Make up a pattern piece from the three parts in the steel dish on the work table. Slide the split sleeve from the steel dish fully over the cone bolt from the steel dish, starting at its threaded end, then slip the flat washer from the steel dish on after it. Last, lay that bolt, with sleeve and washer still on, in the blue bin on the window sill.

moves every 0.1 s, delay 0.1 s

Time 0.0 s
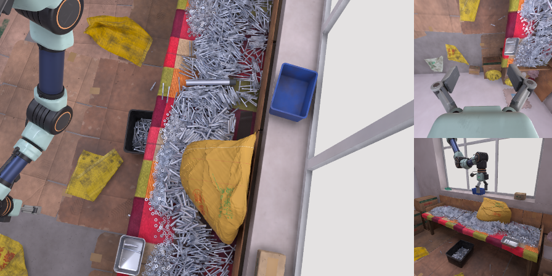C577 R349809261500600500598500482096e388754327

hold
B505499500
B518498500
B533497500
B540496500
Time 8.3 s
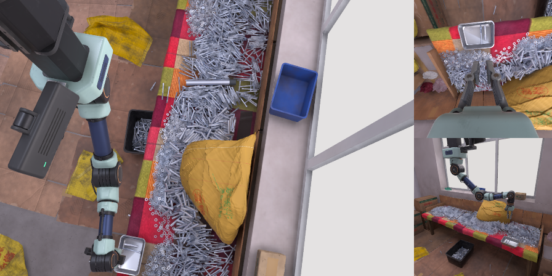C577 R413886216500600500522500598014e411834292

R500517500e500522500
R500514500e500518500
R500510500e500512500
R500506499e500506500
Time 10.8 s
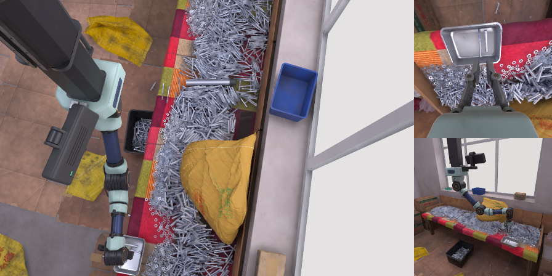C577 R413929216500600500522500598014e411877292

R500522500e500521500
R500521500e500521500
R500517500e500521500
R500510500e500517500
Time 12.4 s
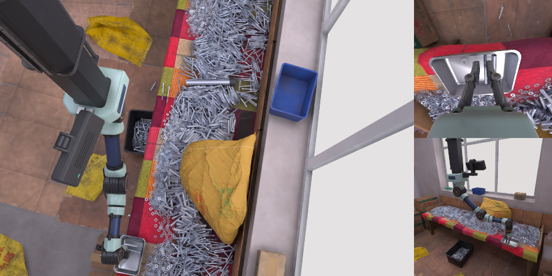C577 R403954214500600501523499597014e406886290

R501507503
R501505502
R501506501
hold
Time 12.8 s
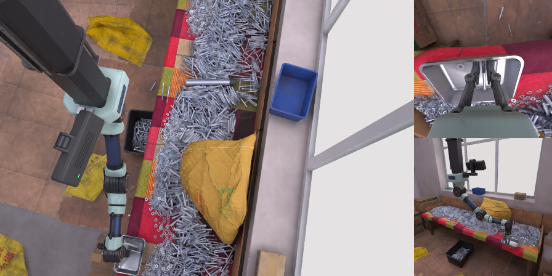C577 R403958215500600500523500597014e406887290

R500501500
hold
R500500500500500500486
hold
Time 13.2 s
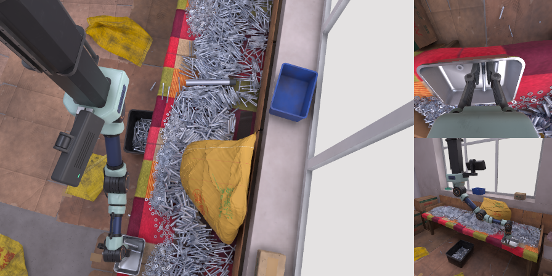C577 R403959215500600500523500597014e406887290

R500500500
hold
hold
hold
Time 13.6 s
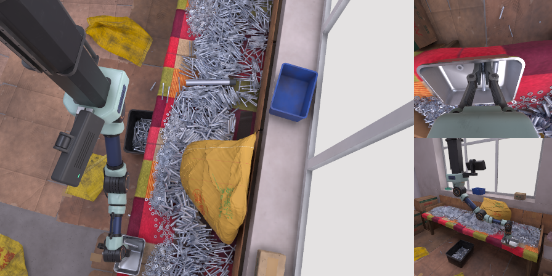C577 R403959215500600500523500597007e406887290

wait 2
R500477502
R501457503499500501500
R502465506497496505500
R502480507495491510500
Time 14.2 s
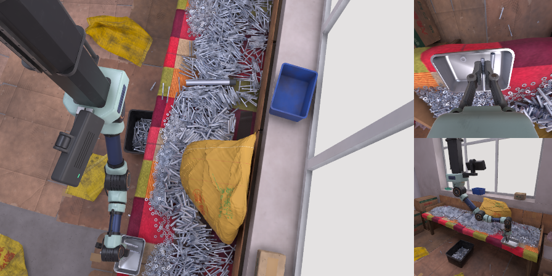C577 R403947216498600498522503597007e407889293

R503488509493490513500
R503489509492490514500
R503489510492489514500
R503490510492489513500
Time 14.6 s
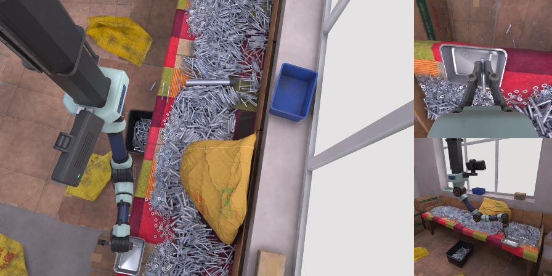C577 R405942220481597485505516599007e411897302

R503490510492489514500
R503490511492489514500
R503489510492489514500
R503489510492489514500
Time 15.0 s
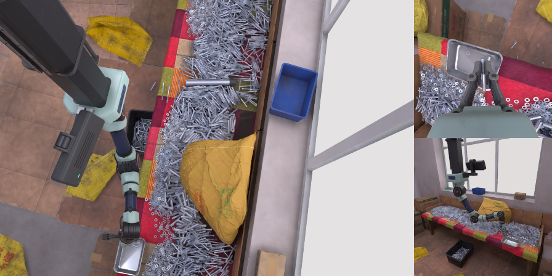C577 R406937224467589470485527595007e414904314

R503490510491489514500
R504491510491489514500
R504494511491489514500
R503496510492489513500
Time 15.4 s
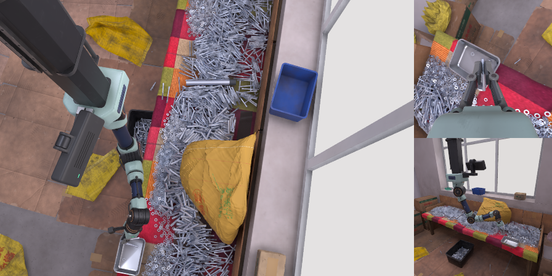C577 R407933229456576453464533587007e415909326

R503498508492489513500
R503500507491489514500
R503503508491489514500
R503504509491489513500
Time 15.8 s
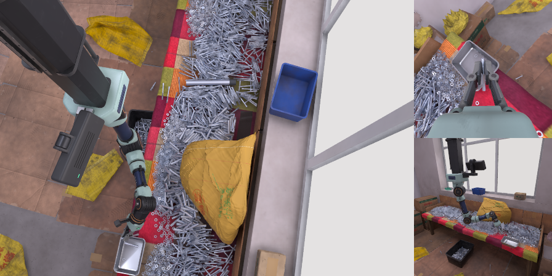C577 R409932232451560437443534575007e414912339

R503504509491489513500
R503504508491489513500
R504505508492489513500
R504505508492489513500
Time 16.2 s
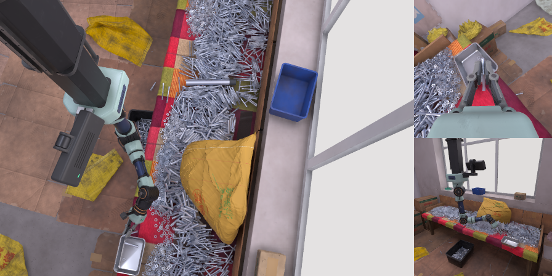C577 R410934236453541422426529560007e410914351

R503504508491489513500
R503504509491488514500
R504505509491488514500
R504505509492489513500
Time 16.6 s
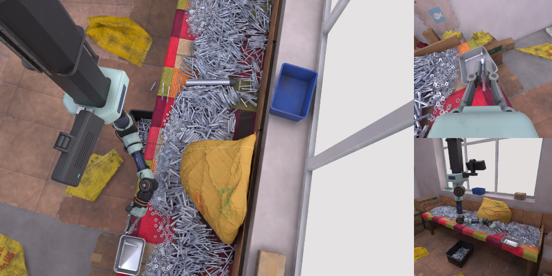C577 R412936240461522411412519543007e406914361

R504504508492489513500
R503505508491490512500
R503507507492491511500
R503509506494492510500
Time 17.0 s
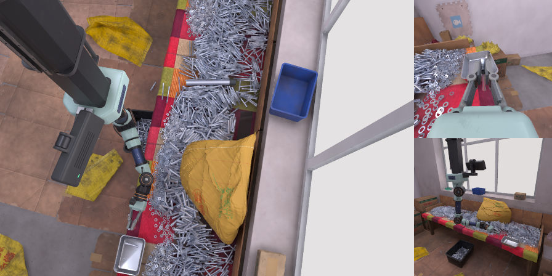C577 R413938243473504404404506527007e404913367

R502512504497495506500
R501514502
R501509500
hold
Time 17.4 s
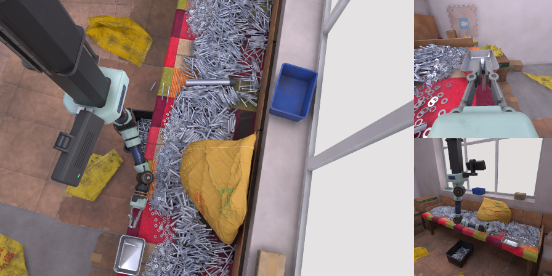C577 R414943245479498402402500521007e404913368

R500500500500500500500
hold
hold
R500501499
R500503500
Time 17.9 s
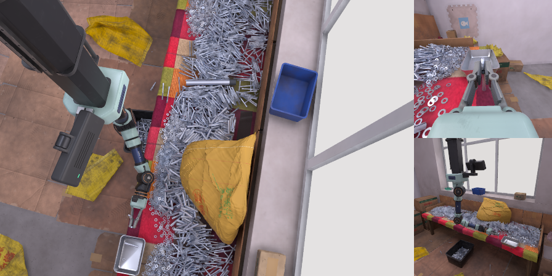C577 R414944245479498402402500521007e404913367

R500503500
R500503500
hold
hold
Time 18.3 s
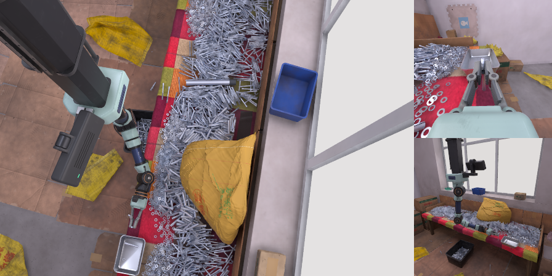C577 R414945245479498402402500521007e405913367

R500501500500500500518
hold
hold
hold
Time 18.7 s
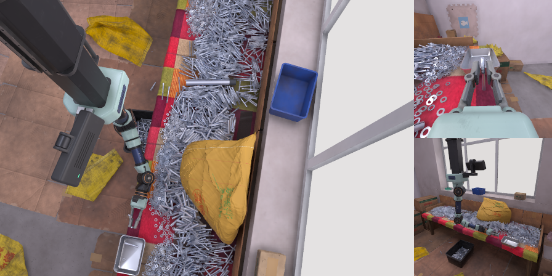C577 R414945245479498402402500521020e405913367

hold
hold
R499479500500500499496
R499459499501501498500
R498462498504505494500
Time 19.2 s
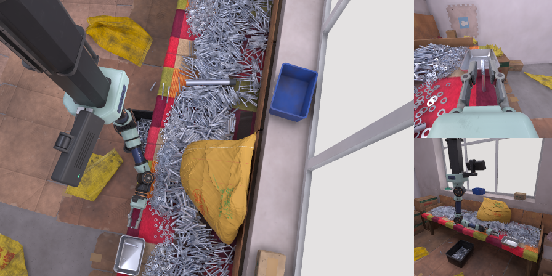C577 R414941245479498402402501521024e404913368

R498475495507509490500
R498481492508511487500
R498486490509511486500
R498492491509511487500
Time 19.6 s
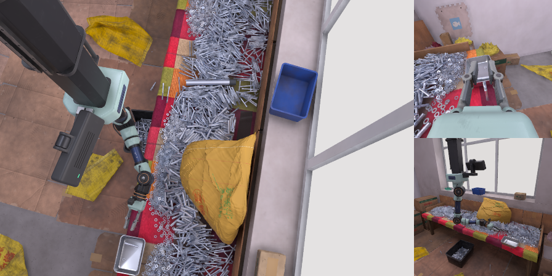C577 R413928242467513407407513535021e404913366

R498496491509511487500
R497499490509511486500
R497501490509511487500
R497501489509511487500
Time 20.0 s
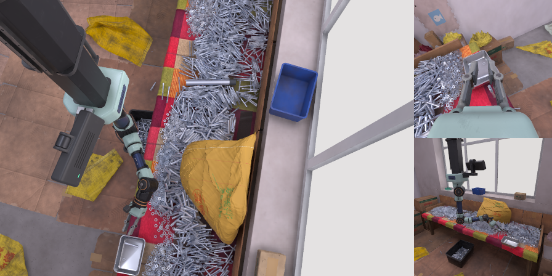C577 R412926239458531415417524550021e407914359

R497502488510511486500
R497503488510511486500
R497503489509511487500
R497502489509511487500
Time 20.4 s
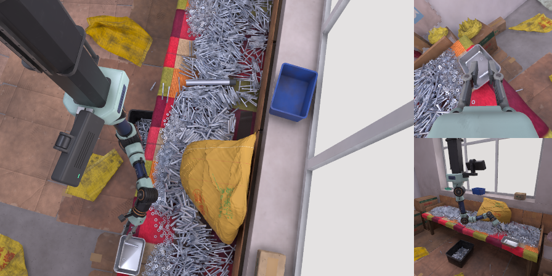C577 R411927234453551428432531566021e412913346

R497502489509511487500
R497502488510512486500
R497502489510511486500
R498502489509511486500
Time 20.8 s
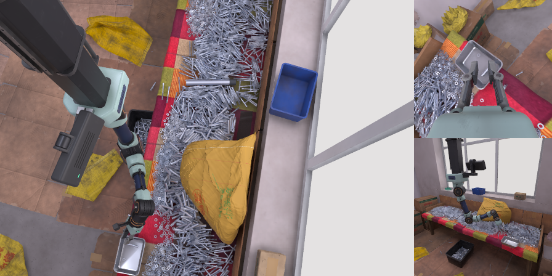C577 R410929229454569444451533581021e415911332

R498503490509511487500
R498503490509511487500
R498503491510511486500
R498504492510511487500
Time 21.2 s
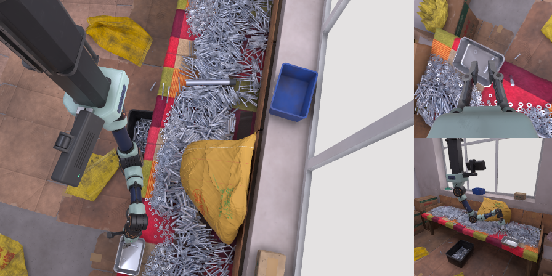C577 R409930224462584461472529591021e416906318

R499506493509511486500
R500510493508510486500
R499515494509511487500
R499519496509511487500
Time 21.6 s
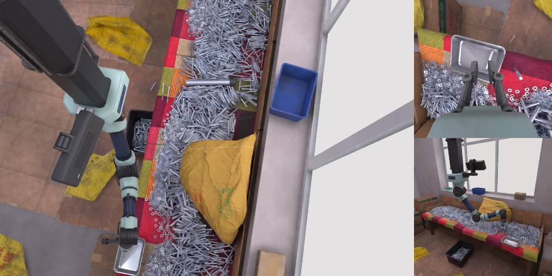C577 R408933221476595479493520598021e414899306

R501522499509510486500
R501522501508510487500
R500519501506509489500
R501514500504506492500
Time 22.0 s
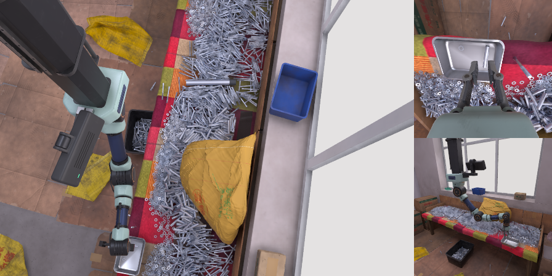C577 R408942220492600495512506599021e411894299

R500507500502503496500
R500503500501501498500
hold
R500499500
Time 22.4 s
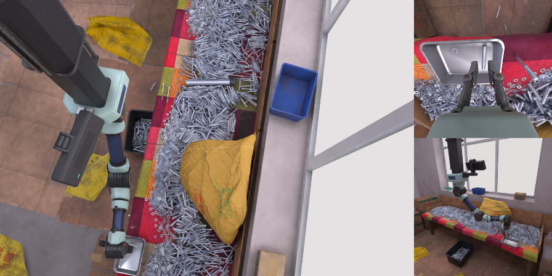C577 R408946220500600500518500598021e409892296

hold
R499502501
R494511503500504500500
R490519505500507500500
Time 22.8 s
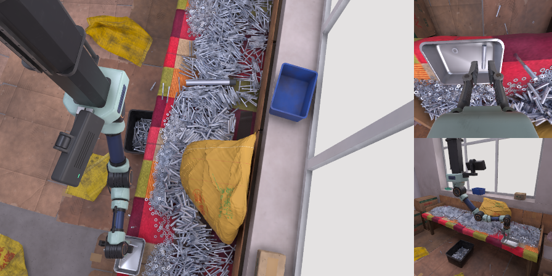C577 R408946220500600500518500598021e408893297

R491523504500506500500
R495522502
R499516500
R500512501
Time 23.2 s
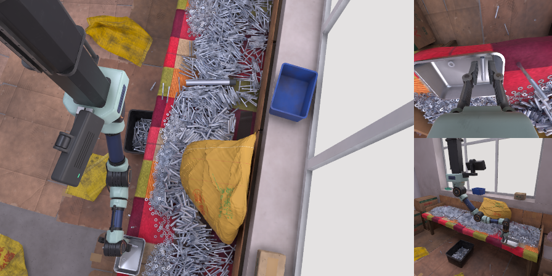C577 R405955222501600500525500597021e407893298

R500506501
R500502500
hold
R500500499500500500479
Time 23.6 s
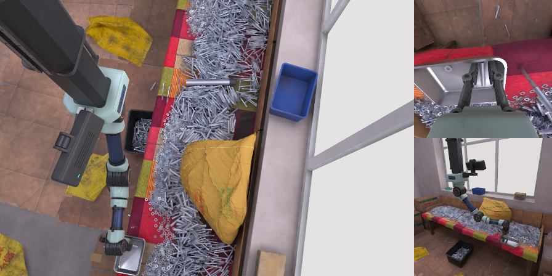C577 R405959222500600500525500597021e407894298

R500500500
hold
hold
hold
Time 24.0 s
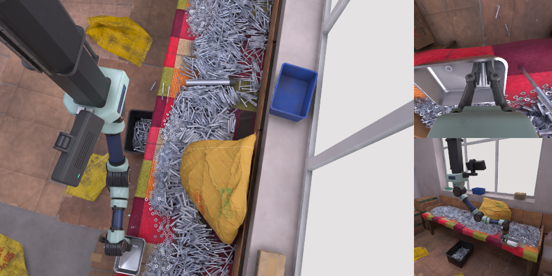C577 R405959222500600500525500597011e407893298

hold
R500477501500500501500
R501457502499499502500
R501460503496495507500
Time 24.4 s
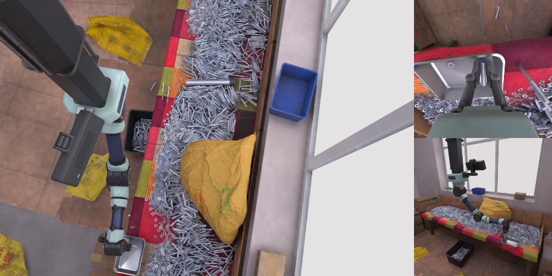C577 R405952222499600499525501597011e407894298

R501475504494491511500
R502481505493489513500
R501482505493488514500
R501481505493489514500
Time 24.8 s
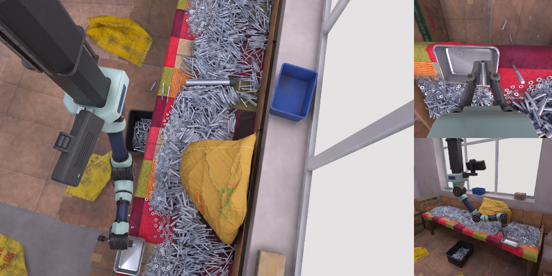C577 R405940224485598488510514599011e410898304

R501481505492489514500
R502481505491488514500
R502482506492488514500
R502483506492489514500
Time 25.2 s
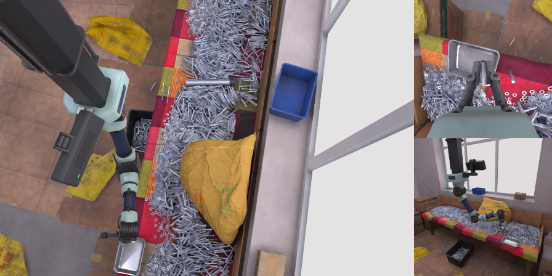C577 R406932226469591472489526596011e414903313

R502485507492489514500
R503488508492489514500
R503490508491489514500
R503492508491488515500
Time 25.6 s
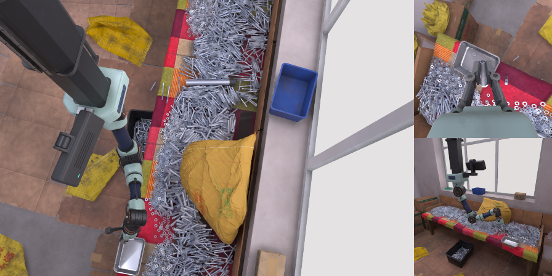C577 R407926229457579456468532589011e416908322

R502494507491488515500
R502496506491488514500
R503496506491488514500
R504496507491489514500
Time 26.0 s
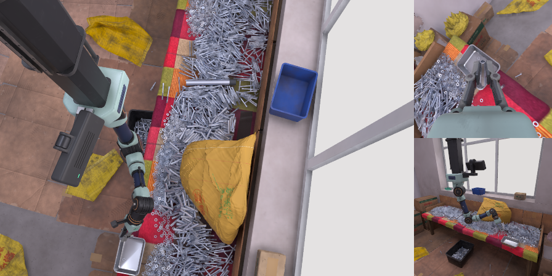C577 R408923232452562438446534577011e415912335

R503497508492489513500
R503498508492488513500
R503498508491488514500
R504499509491488514500
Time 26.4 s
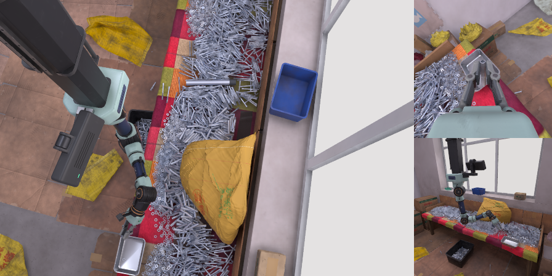C577 R410922235453544424427530562011e411914348

R505499509491488513500
R504499508491488513500
R504499508491489514500
R504499509491489514500
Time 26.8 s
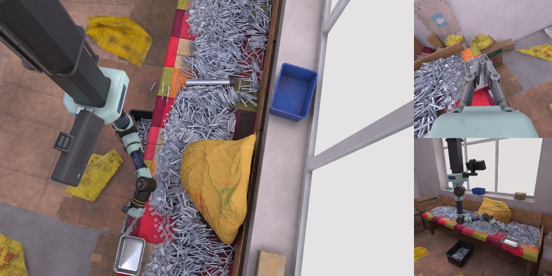C577 R411921239461525411413520545011e407914360

R505499509491488514500
R504499509492488513500
R503501508492489513500
R503505505494493509500
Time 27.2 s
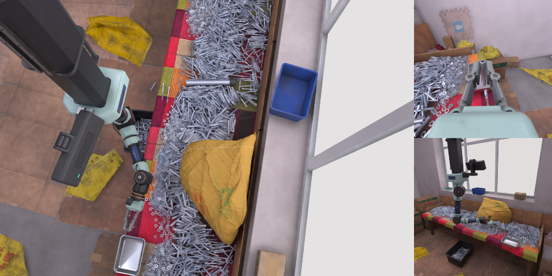C577 R413921243473506404404506527011e403912370

R502507503497496504500
R501506502
R500504501500499501500
R500502500
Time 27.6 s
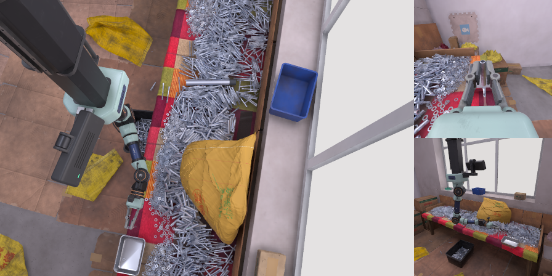C577 R414923244479500402402500521011e403912373

hold
hold
hold
R500503501
R500507501
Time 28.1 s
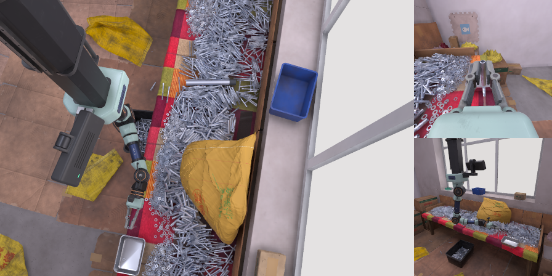C577 R414924244479500402402500521011e403912373

R500506501
R500504500
R500504500
R500503500
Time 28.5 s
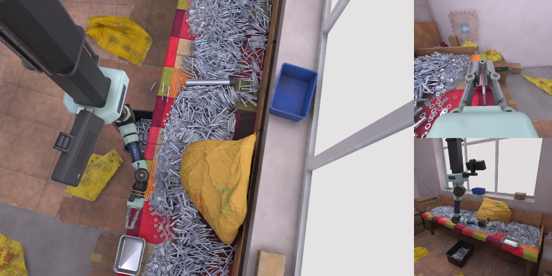C577 R414926245479500402402500521011e403912373

hold
hold
R500505500
R500512500
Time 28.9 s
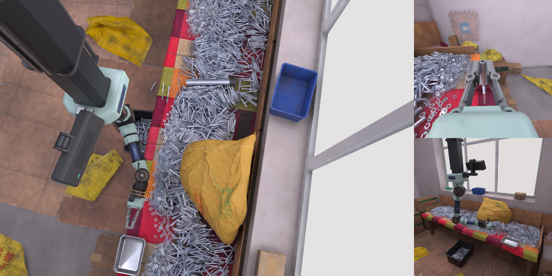C577 R414927245479500402402500521011e403912373

R500519500
R501525500
R500528500
R500527500
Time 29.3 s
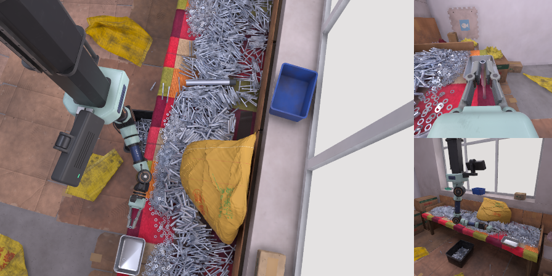C577 R414936245479500402402500521011e403912371

R500526500
R500524500
R500517500
R500509500
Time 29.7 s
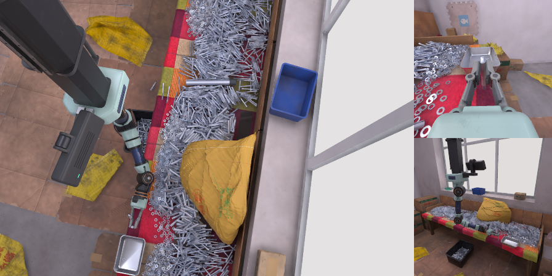C577 R414947245479500402402500521011e405913367

R500504500
hold
hold
R500502500500500500514
hold
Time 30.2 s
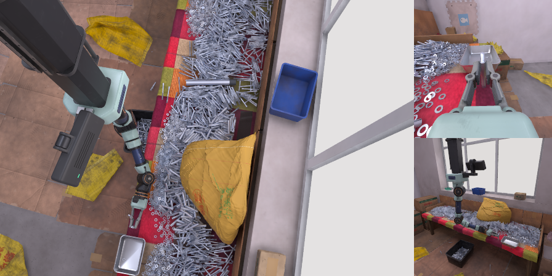C577 R414948245479500402402500521011e405913366

hold
hold
R500499500
hold
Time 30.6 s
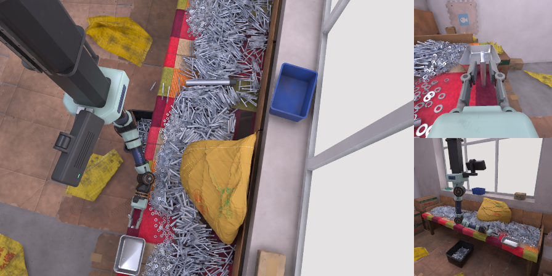C577 R414948245479500402402500521025e405913366

hold
hold
R500478500
R499457499501500499493
R498458498504500499500
